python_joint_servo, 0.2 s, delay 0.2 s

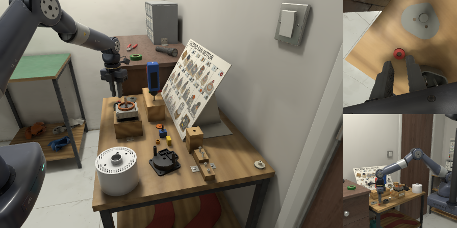R joints -56 62 52 0 66 -3, 399 502 43, 0 0 -100, 86 -52 0, 21. Torso joints 476. Base. Camera 435 -463 468, 20 85 -50, 97 -23 -1
arm.servo_j([-0.975, 1.081, 0.902, 0.001, 1.152, -0.052])
arm.gripper.move(0.021)
torso.move(0.476)
base.move(0.000, 0.000, 0.000)

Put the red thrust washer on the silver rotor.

arm.servo_j([-0.975, 1.134, 0.886, 0.001, 1.115, -0.052])
arm.gripper.move(0.033)
